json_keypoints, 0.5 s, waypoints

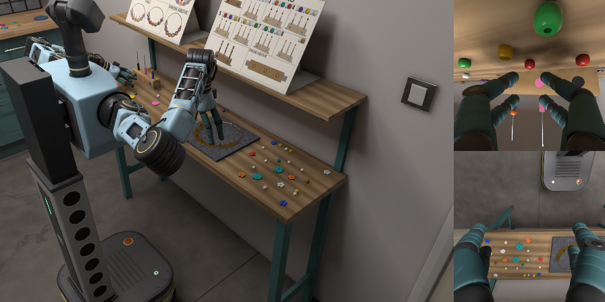R 251 -349 1072, 0 0 -100, 0 100 0, 112, tips 19 -66 131, 19 66 131, -19 66 131, -19 -66 131. L 504 543 844, 77 -29 -57, 35 94 -1, 28, tips 19 22 131, 19 -22 131, -19 -22 131, -19 22 131. Base. Camera -366 -1136 1706, 55 60 -58, 74 -67 1
{"right": {"points": [251.0, -349.7, 1191.8, 250.5, -415.1, 1071.5, 250.8, -283.4, 1072.0], "thumb": [18.5, -65.9, 131.1], "index": [18.6, 65.7, 131.2], "middle": [-18.6, 65.7, 131.2], "ring": [-18.6, -65.8, 131.2]}, "left": {"points": [411.5, 578.2, 912.1, 512.2, 565.9, 843.7, 495.5, 520.9, 843.9], "thumb": [18.6, 22.3, 131.3], "index": [18.6, -21.9, 131.0], "middle": [-18.6, -22.3, 130.5], "ring": [-18.6, 22.3, 130.6]}, "base": [0.0, 0.0, 0.000]}

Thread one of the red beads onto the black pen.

{"right": {"points": [251.1, -349.9, 1191.7, 250.4, -415.2, 1071.4, 250.8, -283.5, 1072.0], "ring": [-18.6, -65.7, 131.2]}, "left": {"points": [412.7, 578.5, 892.9, 515.3, 565.8, 827.4, 498.6, 520.8, 827.6], "thumb": [18.6, 22.4, 130.5]}, "base": [0.1, -0.1, 0.000]}
